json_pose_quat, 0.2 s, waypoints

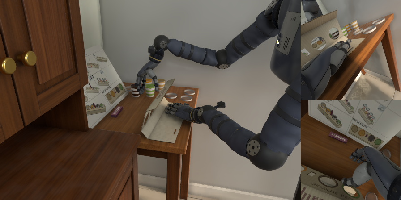R 586 -240 890, -25 26 -93, 95 -13 -29, 65, tips 15 7 125, 21 86 125, 4 87 126, -12 87 122, -28 89 109. L 410 -189 760, 15 -43 -89, -66 62 -41, 30, tips 56 -104 74, 26 -143 97, 5 -154 101, -17 -144 99, -40 -120 88. Base. Camera 393 803 1302, 16 -90 -40, -99 -17 -1
{"right": {"position": [0.586, -0.240, 0.890], "rotation": [0.182, -0.751, -0.634, 0.011], "gripper": 0.065, "thumb": [0.015, 0.007, 0.125], "index": [0.021, 0.086, 0.125], "middle": [0.004, 0.087, 0.126], "ring": [-0.012, 0.087, 0.122], "little": [-0.028, 0.089, 0.109]}, "left": {"position": [0.410, -0.189, 0.760], "rotation": [0.013, 0.365, -0.901, 0.234], "gripper": 0.030, "thumb": [0.056, -0.104, 0.074], "index": [0.026, -0.143, 0.097], "middle": [0.005, -0.154, 0.101], "ring": [-0.017, -0.144, 0.099], "little": [-0.040, -0.120, 0.088]}, "base": [0.000, 0.000, 0.000]}

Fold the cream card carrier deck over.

{"right": {"position": [0.588, -0.240, 0.889], "rotation": [0.183, -0.751, -0.634, 0.012], "thumb": [0.015, 0.006, 0.125], "middle": [0.004, 0.086, 0.126], "ring": [-0.012, 0.086, 0.122]}, "left": {"position": [0.409, -0.186, 0.768], "rotation": [0.046, 0.374, -0.901, 0.213], "gripper": 0.029, "middle": [0.005, -0.154, 0.102], "ring": [-0.018, -0.145, 0.097], "little": [-0.045, -0.102, 0.101]}}
